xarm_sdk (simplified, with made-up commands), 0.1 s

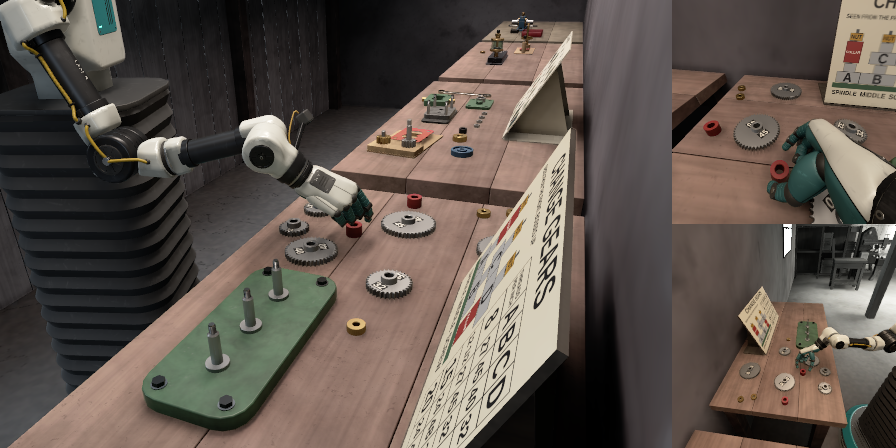R 603 -221 908, 27 49 -83, 88 -48 1, 33, tips 15 14 124, 15 80 125, 6 43 74, -10 40 66, -22 39 59. Base. Camera 659 -1182 1354, -8 90 -44, 100 8 -3
arm.set_servo_cartesian([603.0, -221.1, 908.0, 179.6, -33.8, 61.9])
arm.set_gripper_position(289)
arm.move_thumb(14.9, 13.9, 124.3)
arm.move_index(15.1, 79.7, 125.3)
arm.move_middle(6.3, 43.5, 74.4)
arm.move_ring(-9.9, 40.1, 66.4)
arm.move_little(-21.7, 38.6, 59.5)
base.move(0.0, 0.0, 0.0)

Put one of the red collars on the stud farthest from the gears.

arm.set_servo_cartesian([603.0, -220.9, 901.2, 179.6, -33.8, 61.8])
arm.set_gripper_position(291)
arm.move_thumb(14.6, 13.8, 124.4)
arm.move_index(15.1, 79.9, 125.3)
arm.move_middle(6.3, 43.5, 73.6)
arm.move_ring(-9.9, 39.7, 66.0)
arm.move_little(-20.8, 39.3, 59.3)
